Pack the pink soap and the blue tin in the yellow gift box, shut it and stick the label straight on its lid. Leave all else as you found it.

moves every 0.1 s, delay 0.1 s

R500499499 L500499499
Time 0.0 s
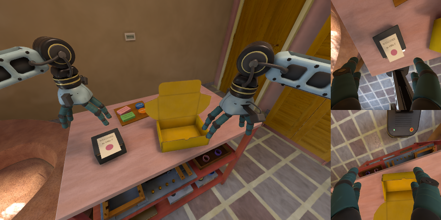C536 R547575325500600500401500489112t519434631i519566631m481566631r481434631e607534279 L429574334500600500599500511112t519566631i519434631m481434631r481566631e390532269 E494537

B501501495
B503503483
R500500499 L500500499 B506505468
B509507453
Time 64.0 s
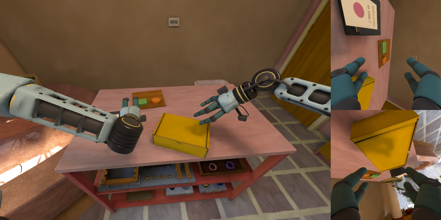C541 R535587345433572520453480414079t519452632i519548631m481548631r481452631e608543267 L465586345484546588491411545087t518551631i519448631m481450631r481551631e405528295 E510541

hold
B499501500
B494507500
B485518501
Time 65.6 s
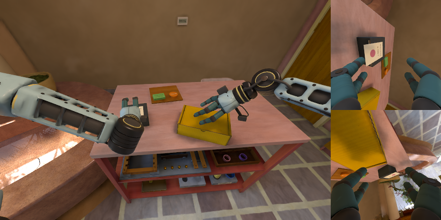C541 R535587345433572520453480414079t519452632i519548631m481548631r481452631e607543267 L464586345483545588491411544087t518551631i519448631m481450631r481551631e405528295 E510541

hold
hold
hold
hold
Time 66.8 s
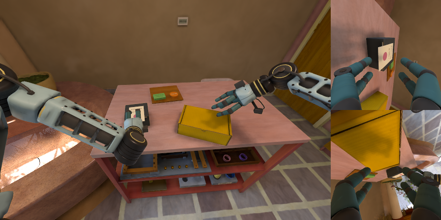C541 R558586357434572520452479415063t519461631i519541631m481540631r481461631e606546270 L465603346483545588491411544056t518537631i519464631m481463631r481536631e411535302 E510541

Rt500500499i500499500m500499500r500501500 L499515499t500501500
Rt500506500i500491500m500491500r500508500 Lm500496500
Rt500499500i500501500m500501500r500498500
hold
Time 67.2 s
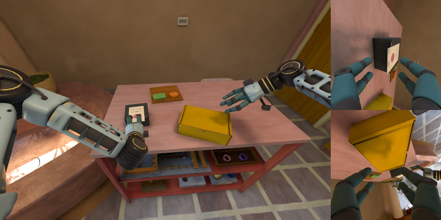C541 R564586359434572520452479415054t519464631i519535631m481535631r481466631e605547271 L465607346484545588491411544059t518537631i519462631m481462631r481537631e412537303 E510541

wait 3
Rr500499500
L499499500
hold
hold
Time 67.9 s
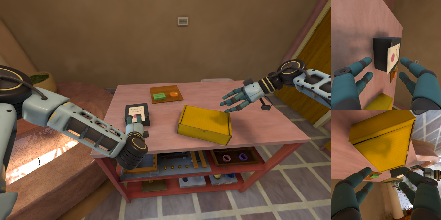C541 R564586359434572520452479415059t519462631i519538631m481538631r481462631e605547271 L465607346484545588491411544059t518538631i519462631m481462631r481538631e412537303 E510541

hold
Rt500506500i500494500m500494500r500506500 L499502502t500494500i500506500m500506500r500494500
Rt500512500i500488500m500488500r500512500 L498504505t500488500i500512500m500512500r500488500
Rt500512500i500488500m500488500r500512500 L497505508t500488500i500512500m500512500r500488500
Rt500512500i500488500m500488500r500512500 L497504510t500488500i500512500m500512500r500488500
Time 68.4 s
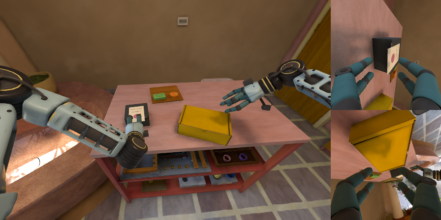C541 R564586359434572520452480415045t519470631i519531631m481531631r481469631e605547271 L464608347484545588491411544045t518530631i519469631m481469631r481531631e412538303 E510541

Rt500502500i500497500m500498500r500502500 L496502511t500488500i500512500m500512500r500488500
Rt500507498i500489497m500489497r500511497 L496501512t500498499i500503499m500504499r500496499
Rt500504500i500495500m500495500r500505500 L497500512t500491497i500515495m500515495r500485495
L497500512t500497500i500505500m500504500r500496500
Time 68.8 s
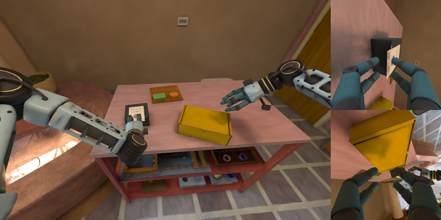C541 R564586359434572520452479415027t519478630i519522630m481522630r481478630e605547271 L463609351484545588491411544025t518520631i519479631m481480631r481520631e411538303 E510541

Rt500502501i500499501m500499501r500502501 L498500511t500498501i500503501
Rt500507498i500488496m500488496r500512496 L498500509t500501501i500500501m500501501r500500501
Rt500499500i500499500m500499500r500501500 L499499506t500490496i500514494m500515494r500485494
Rt500506498i500490497m500491497r500509497 L499499503t500497499i500505499m500505499r500495499
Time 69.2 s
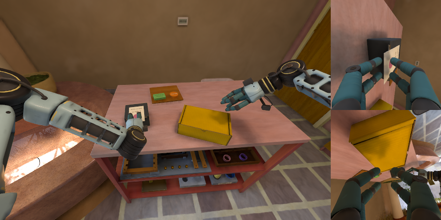C541 R564586359434572520452479415015t519484630i519515630m481515630r481485629e605547271 L463609355483545588491411544016t518516631i519484630m481485630r481515630e410538303 E510541

Rt500497502i500505502m500505502r500495502 Lt500492498i500511496m500511496r500489496e503497501
Lt500505503i500492504m500491504r500509504
R500500499 Lm500490504r500510504
Rt500499500 Lt500506502i500490504m500488504r500512504
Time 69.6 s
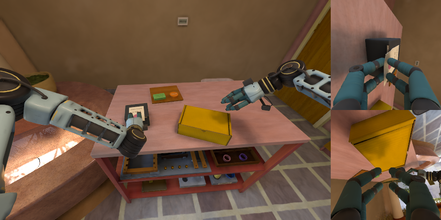C541 R564587359434572520452479415018t519482631i519517631m481517631r481483630e605547271 L463609355484545588492411544005t518512630i519490629m481490629r481510629e411538303 E510541

L500500500500499500500i500495501m500495501r500505501
L502499500500497500500i500498500m500499500r500501500
L503499501500496500500m500502499r500498499
L504499501500495500500
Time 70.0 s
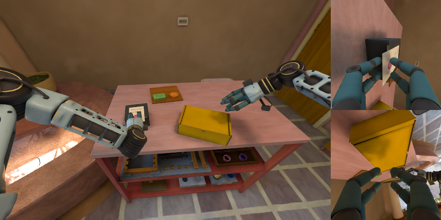C541 R564587359434572520452479415020t519482631i519518631m481518631r481482631e605547271 L463609356482545587491411544016t518516631i519484631m481483632r481518631e412538304 E510541

L503500501500495500500
hold
hold
hold
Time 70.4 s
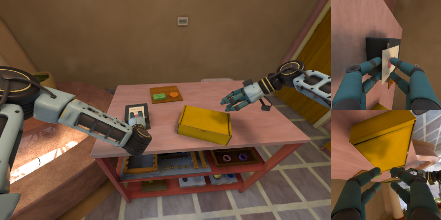C541 R564587359434572520452479415020t519482631i519518631m481518631r481482631e605547271 L464609356478545586489411544016t518516631i519484631m481484631r481516631e414539305 E510541

L499499499
hold
Lt500495500i500505500m500505500r500496500
hold
Lt500495500r500496500
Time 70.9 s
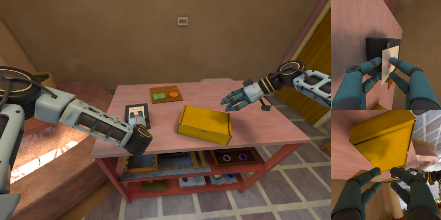C541 R564587359434572520452479415020t519482631i519518631m481518631r481482631e605547271 L464609356478545586489411544010t518513631i519486631m481487631r481514631e414539305 E510541

Lt500495500i500505500m500505500r500496500
Lt500495500i500505500m500505500r500496500
Lt500495500i500505500m500505500r500496500
Lt500495500i500505500m500505500r500496500
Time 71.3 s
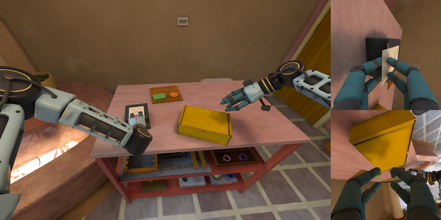C541 R564587359434572520452479415020t519482631i519518631m481518631r481482631e605547271 L464609356478545586489411544001t518508631i519491631m481492631r481510631e414539305 E510541

Lt500500499i500501500m500504500r500496500
Lt500497498i500504498m500503498r500497498
Lt500493496i500510495m500509495r500491496
Lt500488495i500515492m500514492r500486493
